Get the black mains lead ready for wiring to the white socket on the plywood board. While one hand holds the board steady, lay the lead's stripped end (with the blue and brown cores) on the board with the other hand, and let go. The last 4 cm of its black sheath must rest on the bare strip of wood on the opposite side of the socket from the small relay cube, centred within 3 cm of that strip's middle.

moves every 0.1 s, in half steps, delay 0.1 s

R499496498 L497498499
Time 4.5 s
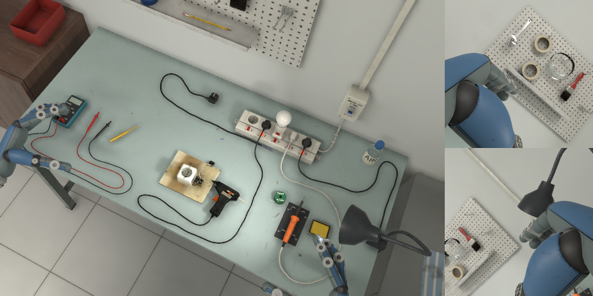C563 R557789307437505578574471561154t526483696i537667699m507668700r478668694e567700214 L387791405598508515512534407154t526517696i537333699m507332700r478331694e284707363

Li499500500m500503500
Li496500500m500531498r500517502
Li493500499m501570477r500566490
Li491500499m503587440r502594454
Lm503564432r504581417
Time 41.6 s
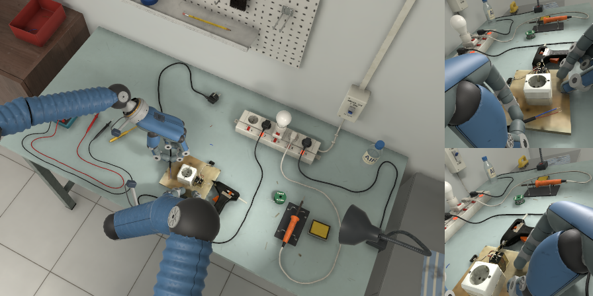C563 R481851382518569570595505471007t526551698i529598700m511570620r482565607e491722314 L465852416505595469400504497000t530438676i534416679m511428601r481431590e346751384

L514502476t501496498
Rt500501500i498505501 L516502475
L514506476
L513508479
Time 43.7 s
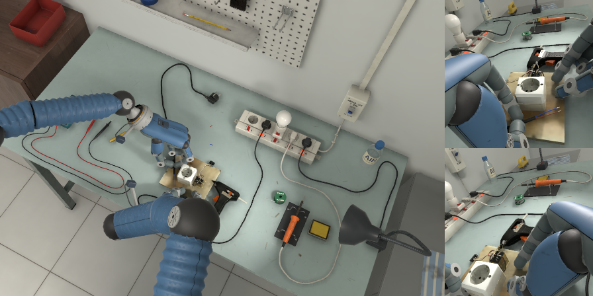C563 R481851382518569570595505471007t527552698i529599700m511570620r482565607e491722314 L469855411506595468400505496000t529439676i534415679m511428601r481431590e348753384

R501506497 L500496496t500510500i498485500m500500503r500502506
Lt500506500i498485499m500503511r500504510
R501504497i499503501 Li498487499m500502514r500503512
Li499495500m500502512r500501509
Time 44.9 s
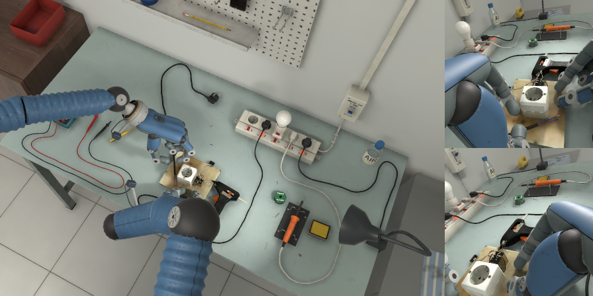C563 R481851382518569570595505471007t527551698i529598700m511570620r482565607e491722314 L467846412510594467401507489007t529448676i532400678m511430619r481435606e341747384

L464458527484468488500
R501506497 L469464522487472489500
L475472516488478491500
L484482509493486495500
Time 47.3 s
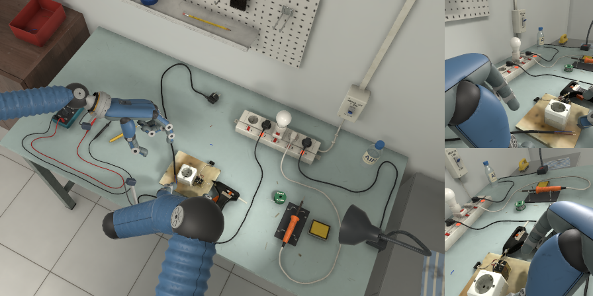C563 R482842381517569571595506471063t526517697i524642697m511570620r482565607e494714311 L451832422538585463412521458050t529477696i527373698m511430619r481435606e311746382

R569414480509502509500t500476500i501515501 L424452524496488477500t501529500i500474501e414550468
R571420479509502509500t500482499i501514500 L431458520496488480500t499519499i500480499
R561432482507502505500t501488498i501512498 L441464517497490483500t499513498i501487497
R542452486506502503500i500507498 L458474512498494488500i500493498
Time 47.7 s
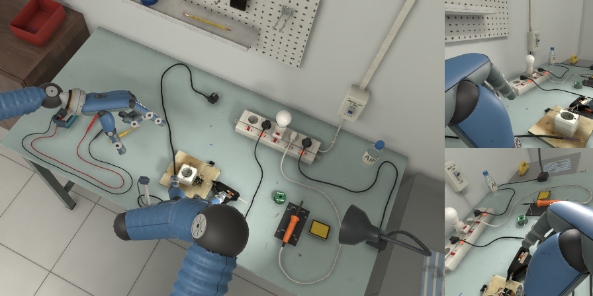C563 R493827378514566574595513471102t526487698i526660700m511570620r482565607e506701301 L439823427552579467419533451102t529513698i526340700m511430619r481435606e293751376

R523472492i500504499 L478484505
R510488497 L494494501
L502498499497500499500
hold
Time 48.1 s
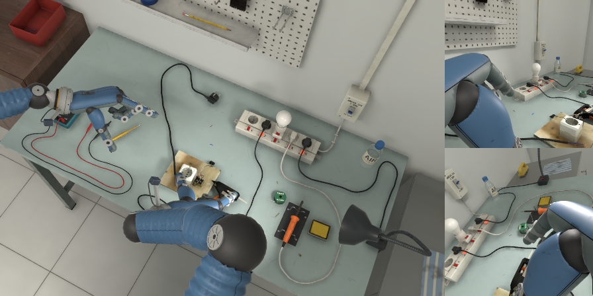C563 R498821376513564576595515471110t527482696i527667698m511570620r482565607e512696295 L434820428557575468423537448110t527518696i527333698m511430619r481435606e287754373

hold
L500494496
hold
R503498496 L500494496
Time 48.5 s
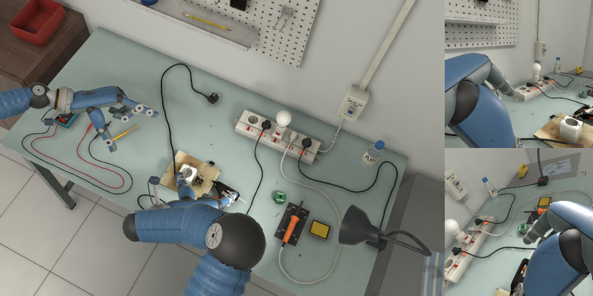C563 R498821376513564576595515471110t527482696i527667697m511570620r482565607e511696296 L434820429558575467423536448111t527518696i527333697m511430619r481435606e287754373

R503498496
hold
hold
hold
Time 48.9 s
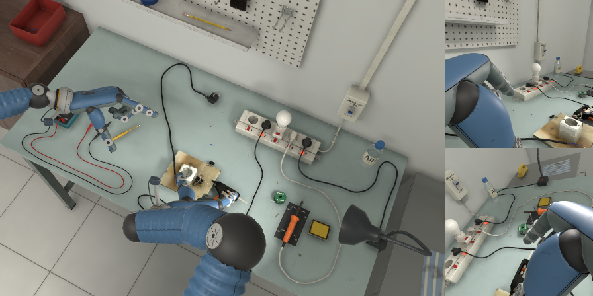C563 R498821376514564576595515471110t527482696i527667697m511570620r482565607e511696296 L434820428558575467423536448111t527518696i527333697m511430619r481435606e287754373

hold
hold
hold
hold
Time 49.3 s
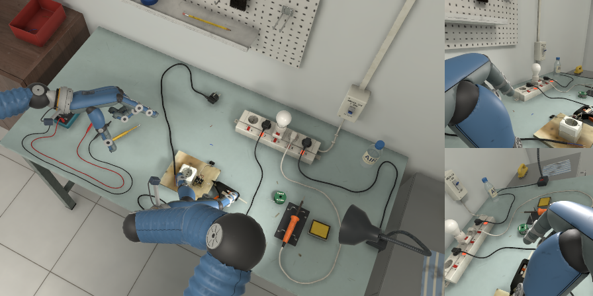C563 R498821376514564576594515471110t527482696i527667697m511570620r482565607e511696296 L434820428558575467423536448111t527518696i527333697m511430619r481435606e287754373

hold
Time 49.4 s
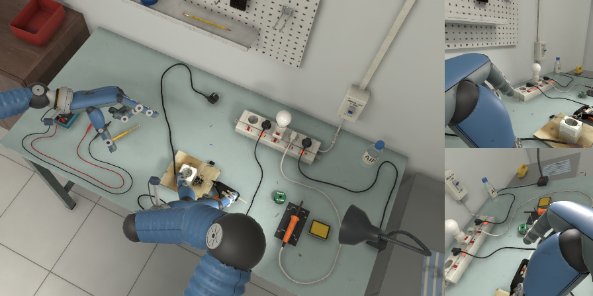C563 R498821376514564576594515471110t527482696i527667697m511570620r482565607e511696296 L434820428558575467423536448111t527518696i527333697m511430619r481435606e287754373

hold
hold
hold
hold
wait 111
done
